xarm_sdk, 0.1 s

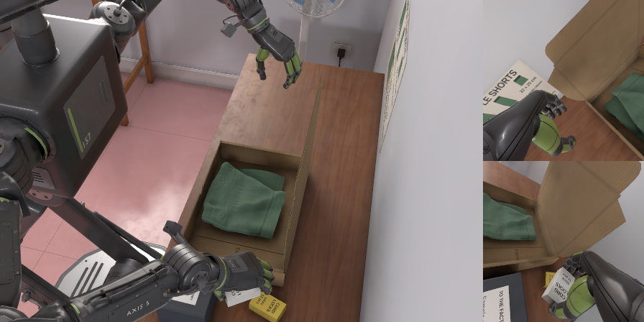R 453 -172 128, 2 5 -100, 70 71 5, 67, tips 15 5 124, 21 88 125, 4 86 125, -13 83 122, -28 83 109. L 406 338 253, 0 1 -100, -98 18 1, 49, tips 15 -15 124, 21 -79 125, 4 -79 125, -13 -79 121, -28 -81 109. Base. Camera 582 -659 1041, -17 66 -73, 97 26 0
right.set_servo_cartesian([452.5, -172.1, 127.6, 177.1, -1.3, 135.2])
right.set_gripper_position(590)
right.move_thumb(15.3, 5.0, 124.3)
right.move_index(21.3, 87.6, 125.2)
right.move_middle(4.0, 85.6, 125.4)
right.move_ring(-12.5, 83.0, 121.7)
right.move_little(-27.5, 82.9, 109.4)
left.set_servo_cartesian([406.0, 337.8, 252.9, 179.7, 0.4, -100.2])
left.set_gripper_position(434)
left.move_thumb(14.5, -14.9, 124.3)
left.move_index(21.3, -78.8, 125.0)
left.move_middle(3.7, -79.0, 125.5)
left.move_ring(-13.0, -79.0, 121.5)
left.move_little(-27.7, -81.2, 109.4)
base.move(0.0, 0.0, 0.0)

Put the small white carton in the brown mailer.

right.set_servo_cartesian([439.1, -148.7, 127.7, 177.1, -1.3, 127.7])
right.set_gripper_position(458)
right.move_thumb(15.4, 12.8, 124.3)
right.move_index(21.3, 82.9, 125.3)
right.move_middle(4.0, 83.8, 124.5)
right.move_ring(-12.5, 81.5, 121.7)
right.move_little(-27.5, 83.0, 109.4)
left.set_servo_cartesian([406.1, 337.8, 253.0, 179.7, 0.4, -100.2])
left.set_gripper_position(432)
left.move_thumb(14.6, -14.7, 124.3)
left.move_index(21.2, -78.6, 125.0)
left.move_middle(3.8, -79.1, 125.5)
left.move_ring(-13.0, -78.5, 121.5)
left.move_little(-27.6, -81.4, 109.4)
base.move(-0.1, 0.1, 0.0)
